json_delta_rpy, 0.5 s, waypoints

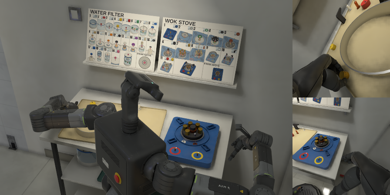R 476 -136 201, -35 36 -87, 83 55 -11, 96, tips 15 -12 123, 21 106 124, 4 106 125, -13 107 122, -28 104 102. L 44 747 30, -7 23 -97, -95 -30 0, 10, tips 15 -29 124, 15 -64 125, 6 -44 69, -10 -40 61, -21 -40 56. Base. Camera -543 -887 1309, 48 68 -56, 82 -57 0

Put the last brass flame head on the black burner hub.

{"right": {"position": {"x": -0.2, "y": 0.1, "z": 0.0}, "rotation": {"roll": 0.0, "pitch": 0.1, "yaw": 0.0}}, "left": {"position": {"x": 0.7, "y": -0.6, "z": 18.9}, "grip": 0.00, "thumb": {"thumb_x": 1.0, "thumb_y": -13.0, "thumb_z": -4.0}, "index": {"index_x": 1.4, "index_y": 12.5, "index_z": -3.7}, "middle": {"middle_x": 0.1, "middle_y": -0.1, "middle_z": -5.3}, "ring": {"ring_x": 0.1, "ring_y": -0.9, "ring_z": -4.1}, "little": {"little_x": -0.1, "little_y": -0.4, "little_z": -3.0}}}
